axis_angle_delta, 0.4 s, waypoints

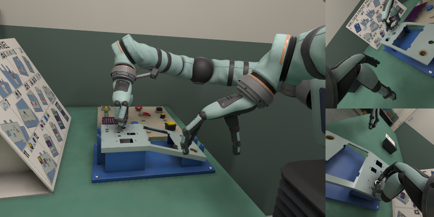R 671 -125 68, 0 0 -100, 20 98 0, 4, tips 14 27 91, 15 49 92, 5 37 53. L 504 57 97, 4 0 -100, -100 7 -4, 81, tips 13 10 103, 17 -88 105, 3 -88 105. Base. Camera 661 447 294, -15 -94 -29, -99 13 7

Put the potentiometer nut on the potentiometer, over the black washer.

right position: 0.0 0.0 -0.5; gripper: 0.0; thumb: 0.1 0.7 -0.3; index: 0.1 -0.6 -0.3; middle: 0.0 0.0 0.0
left position: 0.0 0.0 0.0; thumb: 0.0 0.1 0.0; index: 0.0 0.0 0.0; middle: 0.0 0.0 0.0
